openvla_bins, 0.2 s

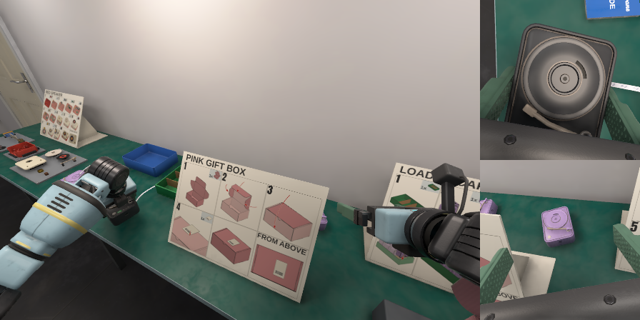R 275 104 401, 3 1 100, 100 3 -3, 110. L -419 157 660, -35 59 73, 63 -43 65, 88. Base. Camera 568, 0 -83 -55

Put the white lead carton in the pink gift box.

128 128 128 128 128 128 255 152 114 105 140 147 146 176 128 128 128
